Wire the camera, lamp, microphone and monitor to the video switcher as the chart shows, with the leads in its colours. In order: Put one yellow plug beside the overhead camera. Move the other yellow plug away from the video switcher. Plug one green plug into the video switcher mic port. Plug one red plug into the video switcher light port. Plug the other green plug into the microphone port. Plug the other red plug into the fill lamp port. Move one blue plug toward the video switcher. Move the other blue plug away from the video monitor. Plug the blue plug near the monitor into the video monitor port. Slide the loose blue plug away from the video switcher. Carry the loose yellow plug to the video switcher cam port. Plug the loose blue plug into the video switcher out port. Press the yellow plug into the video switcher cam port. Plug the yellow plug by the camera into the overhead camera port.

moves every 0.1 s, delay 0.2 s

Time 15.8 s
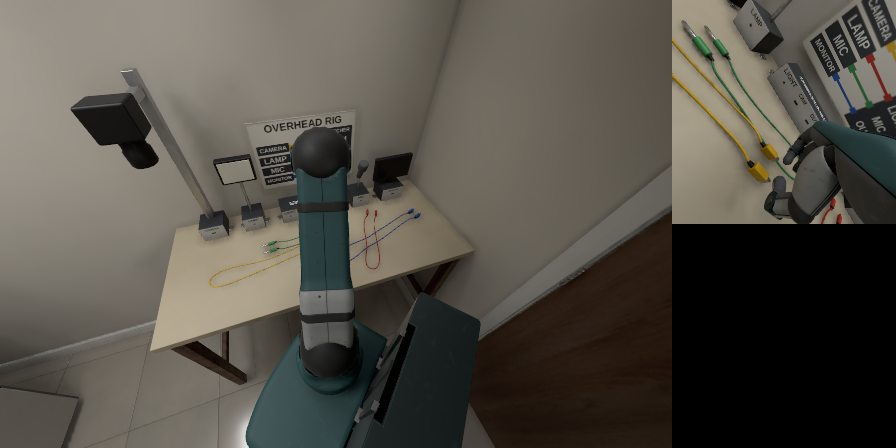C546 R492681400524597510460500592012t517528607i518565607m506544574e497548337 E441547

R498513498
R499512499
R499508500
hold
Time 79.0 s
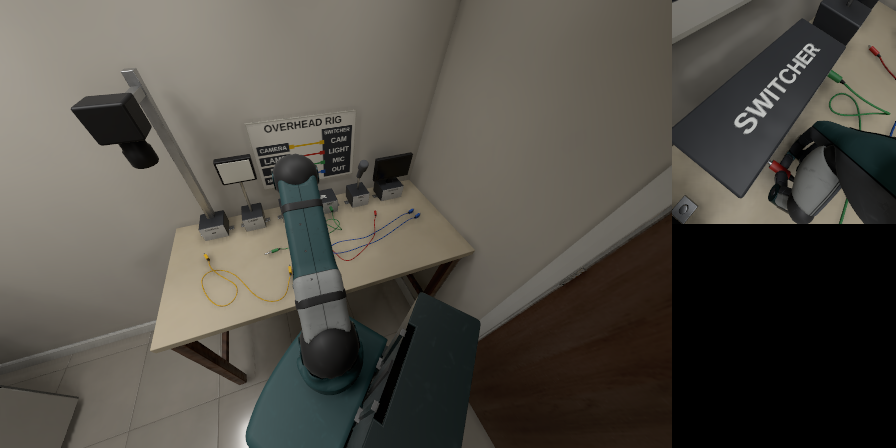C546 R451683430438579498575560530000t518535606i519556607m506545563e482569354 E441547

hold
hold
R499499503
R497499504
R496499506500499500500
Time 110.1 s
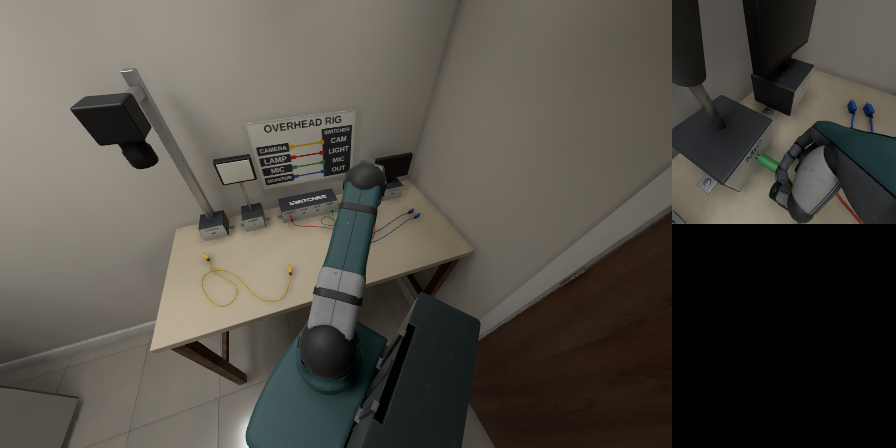C546 R535683456451582529584536540000t518538606i519553609m507544565e520577359 E441547

R497499508500499500500m500501499
R497499508
R497499508
R497499510
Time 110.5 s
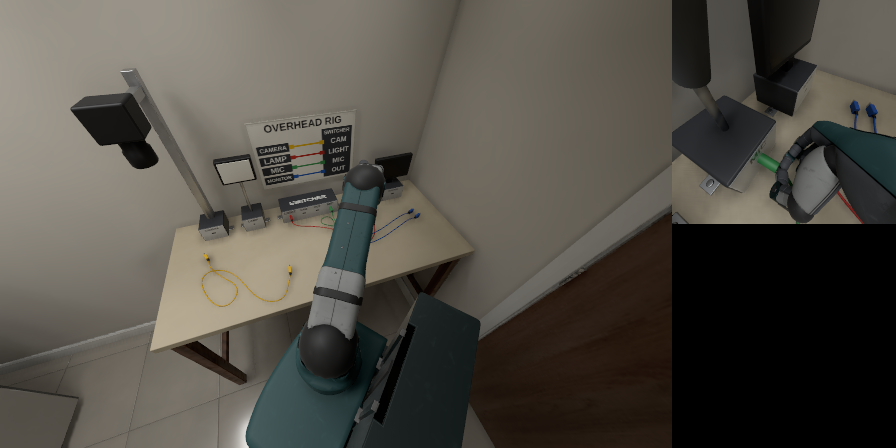C546 R535683458451583528584537540000t518538606i519553609m507545563e520578360 E441547

R497499511
hold
hold
hold
R497499508
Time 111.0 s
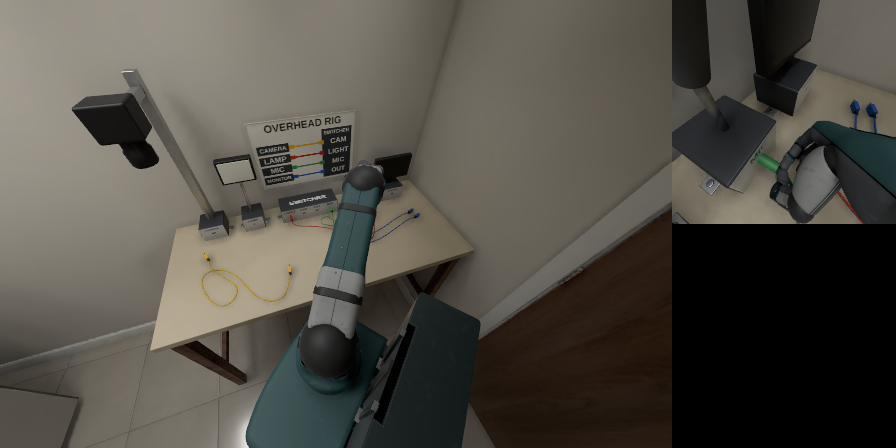C546 R534683458451582528584537540000t518538606i519553609m507545563e519579361 E441547

R498499506
R499499504
R499499503
hold
hold
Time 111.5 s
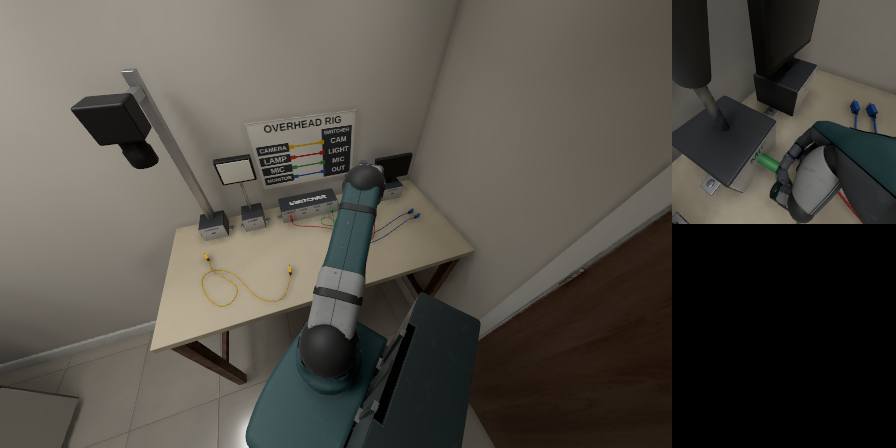C546 R535683458451582528584536540000t518538606i519553609m507545563e520578359 E441547

R498499503
hold
hold
R500500500500500500500
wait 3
R499500501t502517489i504482486
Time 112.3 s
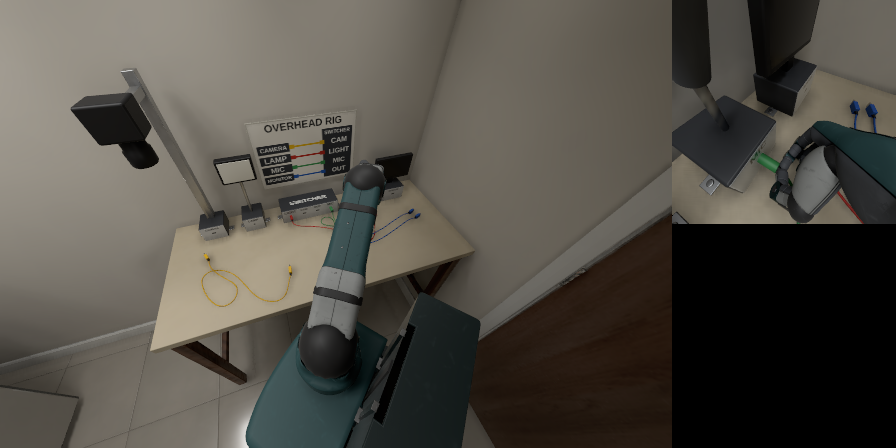C546 R535683457451583528584536540000t518538606i519553609m507545563e520578359 E441547

R499499502t501507495i502494493m500499504
Rt500493500i499511499m500499509
R500498502t499486501i498519499m499501508
Rt498483502i496520500m499500506
R501498500t498489501i497513500m500500504
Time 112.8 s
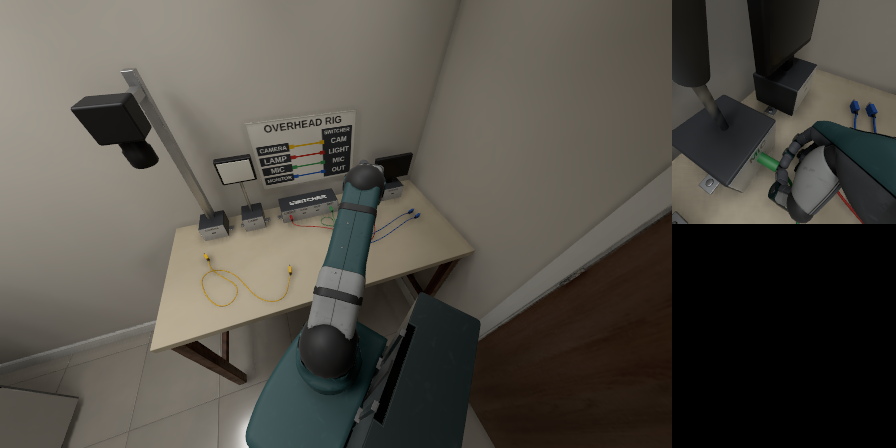C546 R535683458451583528584536540006t518532606i519561607m506544570e520578359 E441547

R505490496501501500500t499496500i499503500
R511482491502502499500
R518482485504501497500
R524486482507500495500
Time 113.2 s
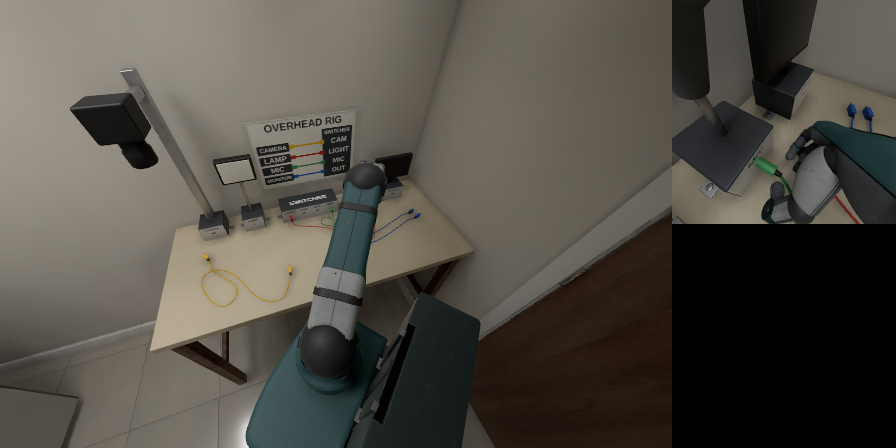C546 R538679456452582530585535539022t517522606i517573607m506544574e521575357 E441547

R524496482510499493500
R522506483511498491500
R520512484512497489500
R519512484512497489500
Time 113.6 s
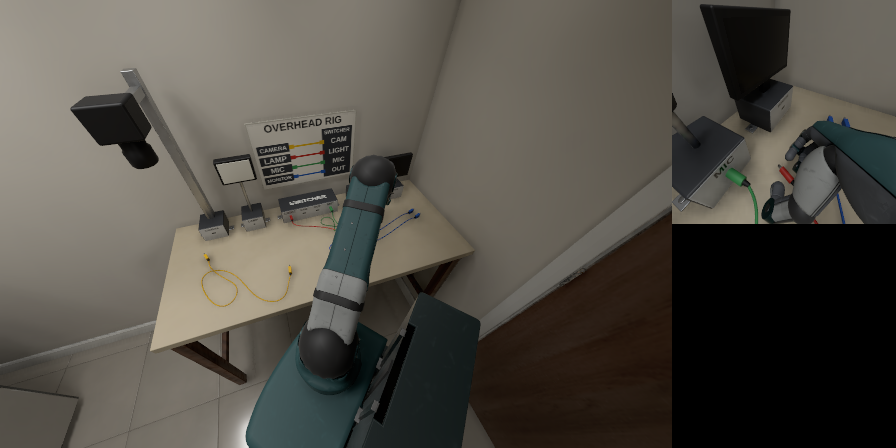C546 R548676449459582541587521544022t517522606i517572608m506544574e524568352 E441547

R516510486510498491500
R513508489507499493500
R508505494504499496500
hold
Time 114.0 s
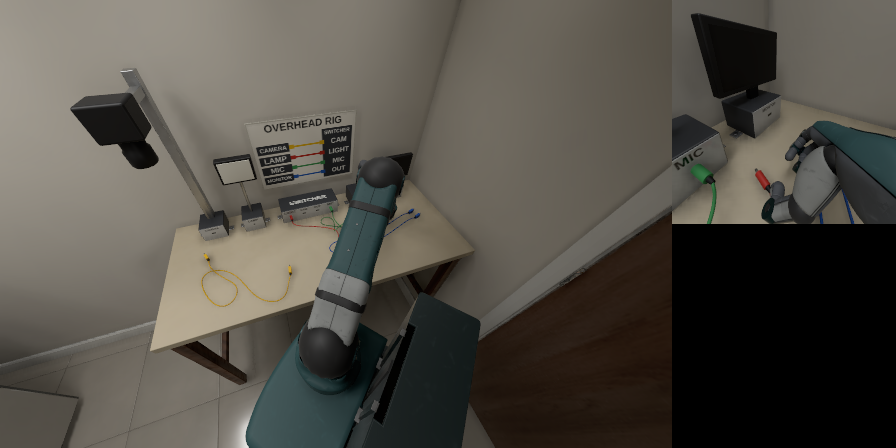C546 R555681444469580552587502549022t517522606i517572608m506544574e528570351 E441547

R500501500500500500500
hold
R500500500
hold
R499501501i500499500
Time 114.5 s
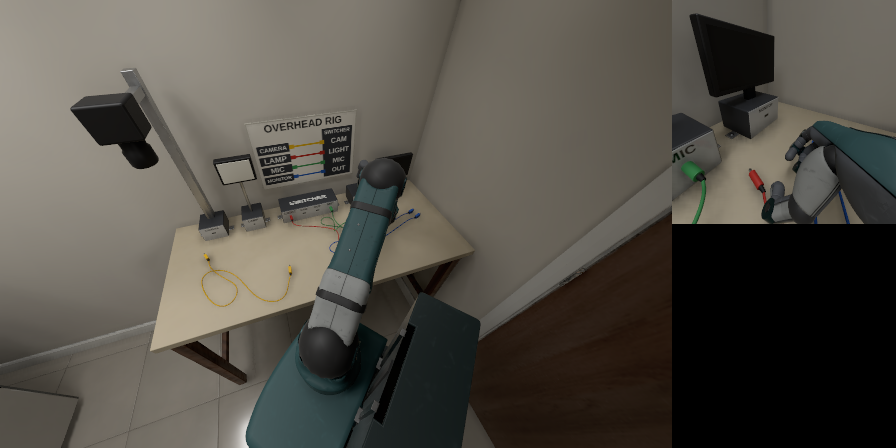C546 R556681444470580552587500549022t517522606i517572608m506544574e528570352 E441547

R494507510500498500500t500501500
R489513519500497500500
R489515519500497500500
R492514513
R495514508501499500500
